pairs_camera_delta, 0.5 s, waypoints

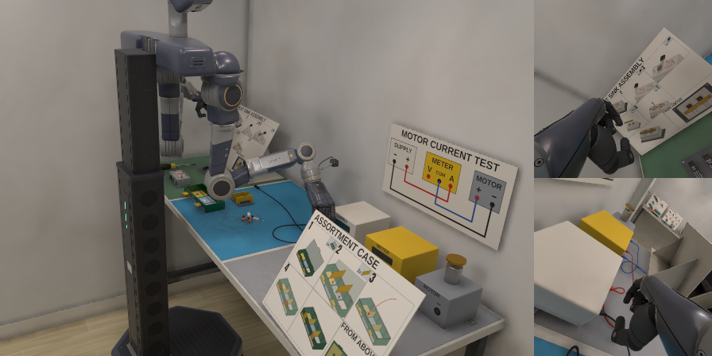R 189 147 1597, 0 92 39, 42 35 -83, 14, tips 17 27 107, 17 67 108, 6 44 74, -10 40 65, -22 39 59. L -268 -285 2198, 6 76 65, -84 39 -38, 12, tips 17 -28 106, 17 -66 108, 6 -43 74, -10 -41 66, -22 -39 59. Base. Camera 811, 4 -93 -36

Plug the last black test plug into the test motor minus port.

R: position x=-6 y=-9 z=+1 rotation rx=-0.1 ry=+0.0 rz=+0.1 grip=-1 thumb thumb_x=+0 thumb_y=+0 thumb_z=+0 index index_x=+0 index_y=+1 index_z=+0 middle middle_x=+0 middle_y=+0 middle_z=+0 ring ring_x=+0 ring_y=+0 ring_z=+0 little little_x=+0 little_y=+0 little_z=+0 | L: position x=+0 y=+0 z=-1 rotation rx=+0.0 ry=+0.0 rz=-0.1 grip=+1 thumb thumb_x=+0 thumb_y=+1 thumb_z=+1 index index_x=+0 index_y=-1 index_z=+0 middle middle_x=+0 middle_y=+0 middle_z=-1 ring ring_x=+0 ring_y=+0 ring_z=+0 little little_x=+0 little_y=-1 little_z=-1 | base forward=+0 left=+0 turn_left=+0.0
